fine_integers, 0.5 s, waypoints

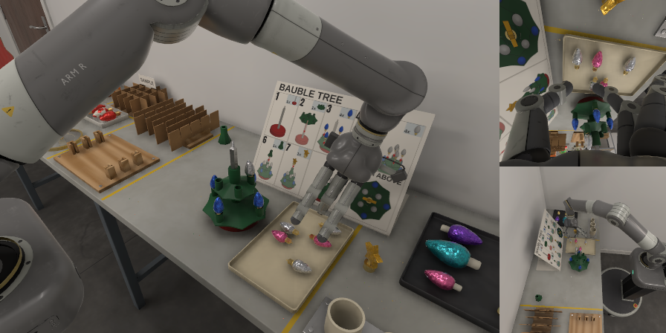R 642 -205 106, -13 26 -96, -98 -19 8, 35, tips 0 -30 176, 30 122 159, 0 28 178, -30 122 159. Base. Camera 127 -452 571, 60 57 -56, 68 -73 -2
64208,-20493,10598,-23033,19151,4035,3534,0,-3050,17596,3035,12212,15933,0,2814,17798,-3034,12221,15925,0,0,0

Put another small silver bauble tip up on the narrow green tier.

64644,-21581,6397,-23744,19994,2443,3541,0,-2907,17593,3034,12504,15664,0,2759,17784,-3034,12509,15660,3,0,0
